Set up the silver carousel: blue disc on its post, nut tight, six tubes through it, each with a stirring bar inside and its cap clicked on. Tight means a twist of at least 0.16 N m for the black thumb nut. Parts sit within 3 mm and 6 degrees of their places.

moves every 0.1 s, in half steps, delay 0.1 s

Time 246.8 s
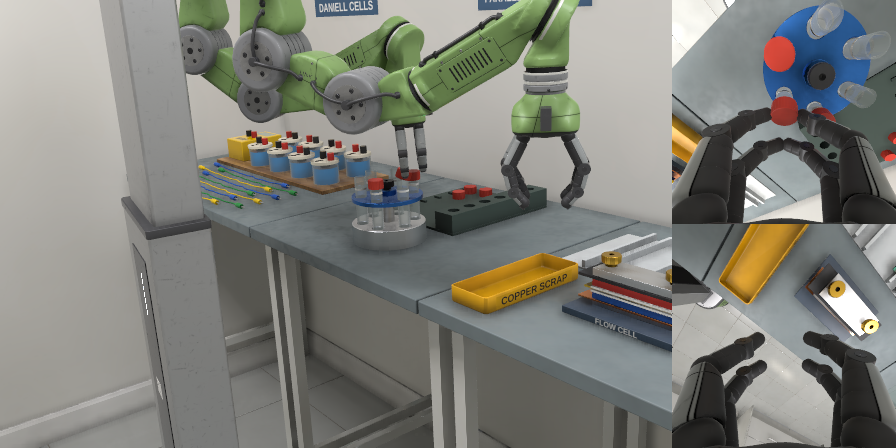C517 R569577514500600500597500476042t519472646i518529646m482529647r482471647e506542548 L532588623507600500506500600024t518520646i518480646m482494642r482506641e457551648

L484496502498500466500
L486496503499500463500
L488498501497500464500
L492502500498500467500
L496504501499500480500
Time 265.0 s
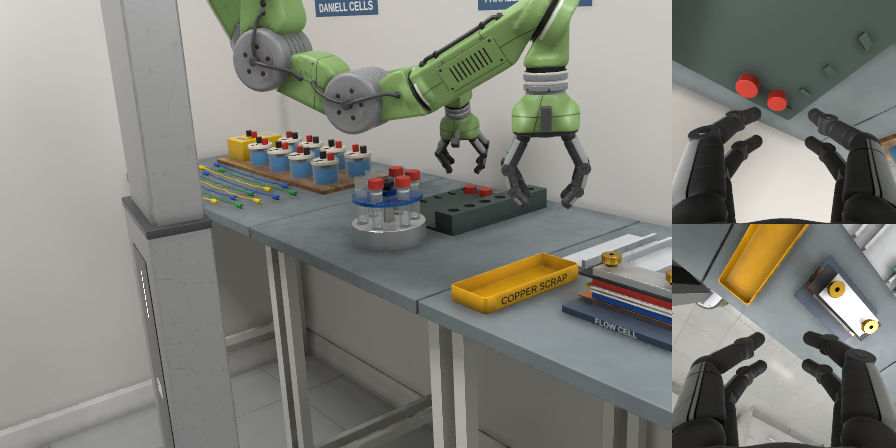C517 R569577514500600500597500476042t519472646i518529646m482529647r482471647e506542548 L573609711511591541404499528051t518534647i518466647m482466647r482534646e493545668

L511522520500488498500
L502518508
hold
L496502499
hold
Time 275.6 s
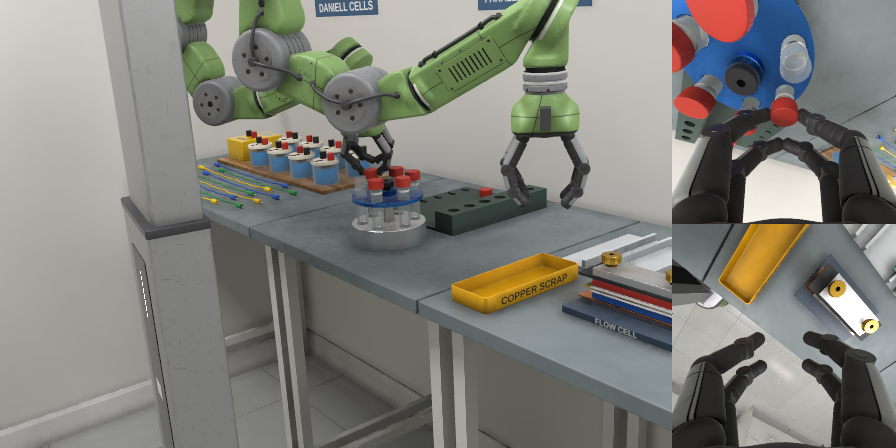C517 R569577514500600500597500476042t519472646i518529646m482529647r482471647e506542548 L513591649515591539406500534024t518520646i518480646m482493642r482505641e435551656

hold
L495512503i500522492
hold
Lt500488496i500517495m500506498r500495498
L497506503t500496499i500506499m500502499r500498499
L497500503t500501500i500499500m500499500r500501500
L497500505502500500500t500501500m500499500r500501500
L497498503t500501500i500499500m500498500r500502500
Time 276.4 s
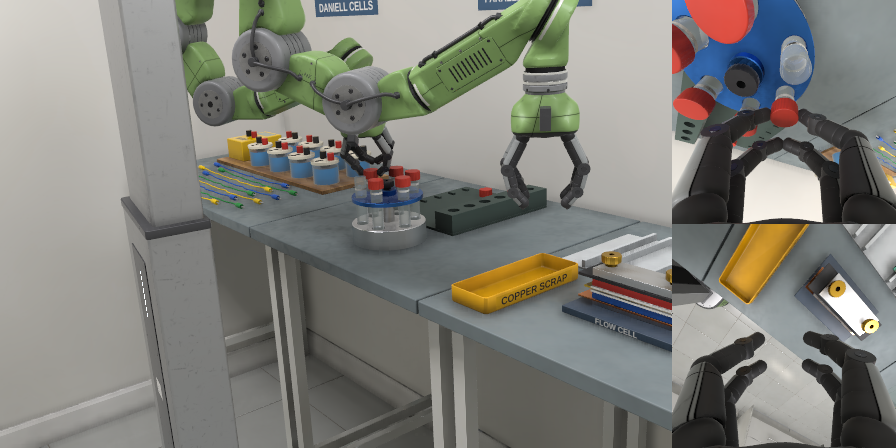C517 R569577514500600500597500476042t519472646i518529646m482529647r482471647e506542548 L513591649514591539406500534027t518522646i518478646m482492642r482506642e435551656

L497486503t500502500i500498500m500498500r500502500
L497470503t500506500i500495500m500492501r500508501
L503456505500504500500t500511500i500488500m500481503r500520503e505474497
L514450513500508500500m500480504r500522504
L536462530498514500500i500494501m500484503r500517503
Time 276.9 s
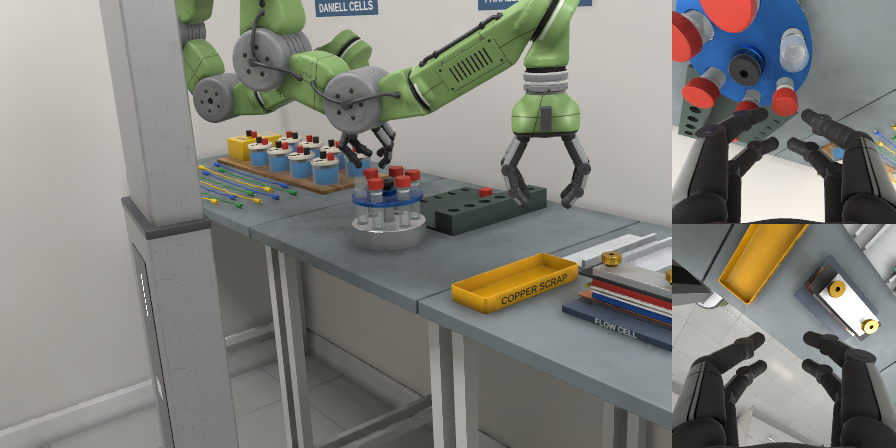C517 R569577514500600500597500476042t519472646i518529646m482529647r482471647e506542548 L513584650515591539407500536045t518531647i518470646m482479644r482520644e436547656

L562480549498520500500r500510502
L579500561498522500500m500495500
L584514566498524500500m500497500
L586524565498524500500
L584528566498524500500r500501500
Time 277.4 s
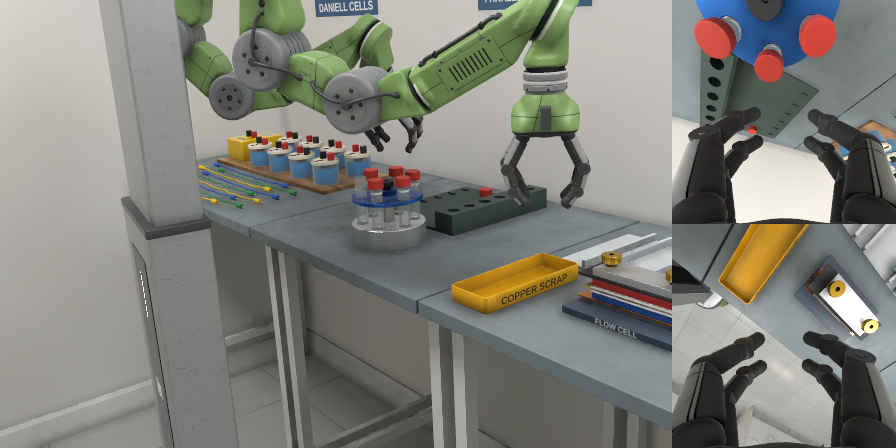C517 R569577514500600500597500476042t519472646i518529646m482529647r482471647e506542548 L532583664521592534415500552052t518534647i518466647m482467646r482533647e448549653

L582532564498524500500
L582536564498524499500
L581538562498524499500
L581540562500524498500
L581542562500526500500e566488525
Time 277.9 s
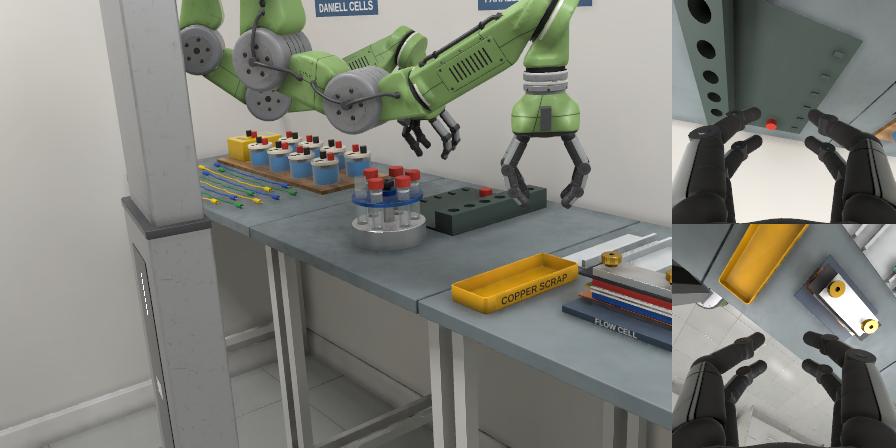C517 R569577514500600500597500476042t519472646i518529646m482529647r482471647e506542548 L555592680525593527428499569051t518534647i518466647m482466646r482534647e465550658

L581544560498526500500e569480530
L579546559498524499500
L576548557498524499500
L566544551498524500500
L558540543500522500500
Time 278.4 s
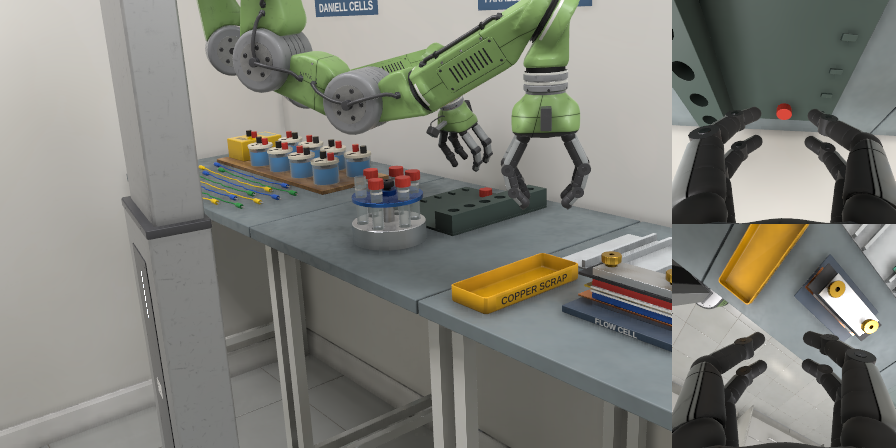C517 R569577514500600500597500476042t519472646i518529646m482529647r482471647e506542548 L576604696529594519445500583051t518534647i518466647m482466646r482534647e484544666

L546538534500518498500
L535534524500514498500
L518526516500510500500
L506518507
L498510500
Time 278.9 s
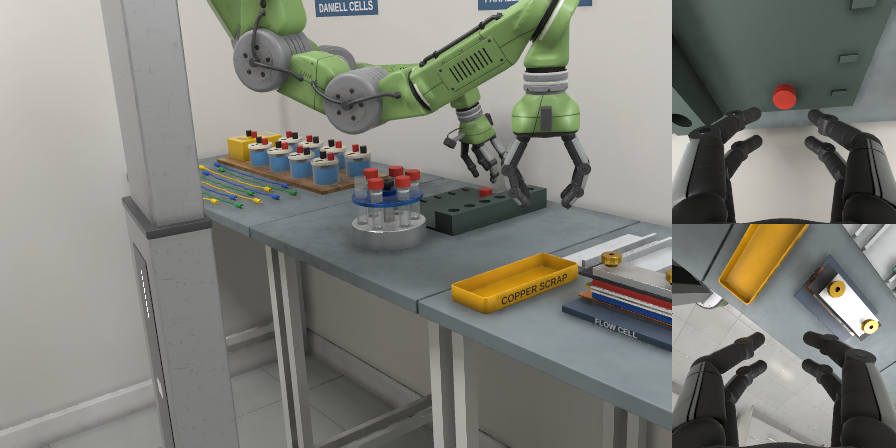C517 R569577514500600500597500476042t519472646i518529646m482529647r482471647e506542548 L586613703530594515456499590051t518534647i518466647m482466646r482534647e494539672

L498504499500500498500
hold
hold
hold
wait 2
L497512503t501495500i500506500m500505500r500494500
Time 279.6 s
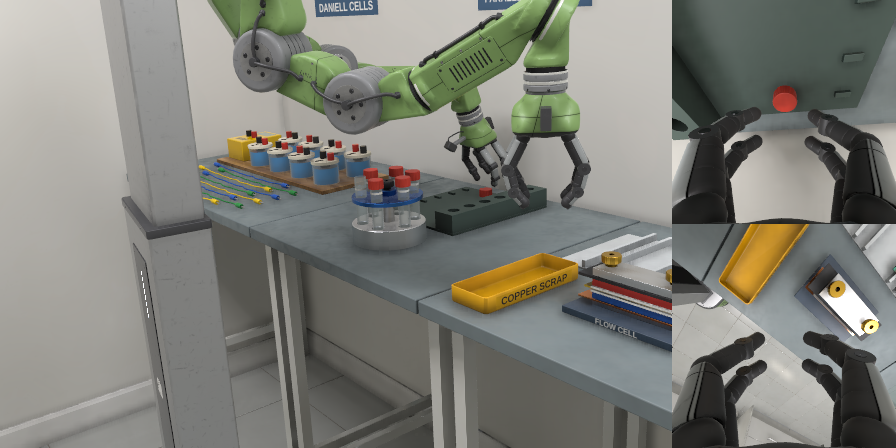C517 R569577514500600500597500476042t519472646i518529646m482529647r482471647e506542548 L586614703531594515456500590051t518534647i518466647m482466646r482534647e494539671

L497526503t501489500i500512500m500511500r500489500
L496532501t500488500i500513500m500512500r500488500
L498524500t500489500i500507500m500511500r500489500
L498516500t500495500i500506500m500504500r500495500
L498506500t500499500i500502499r500499500
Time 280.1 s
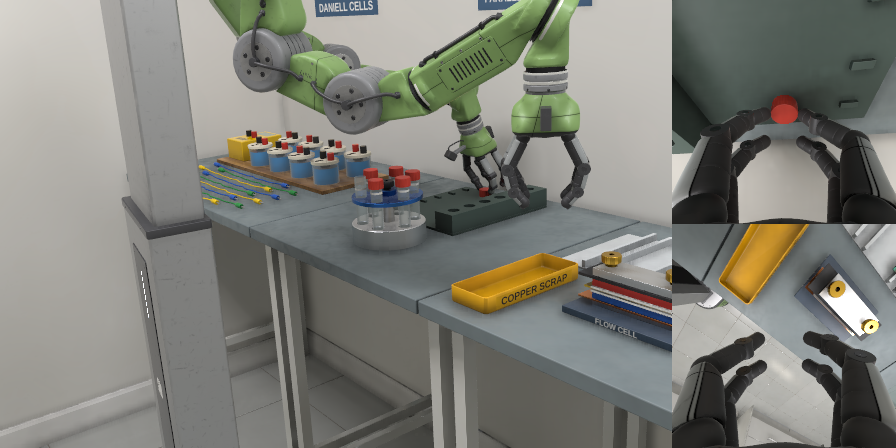C517 R569577514500600500597500476042t519472646i518529646m482529647r482471647e506542548 L586620703531594515456500590028t518521647i518477647m482479646r482521647e496539672

Lt500494498i500512496m500507498r500492497
L496502501500498500500t500488495i500520492m500516494r500484493
L496500501t500483493i500525490m500521491r500479491
L496498501500496500500m500515494
Lt500483494i500525491r500492497
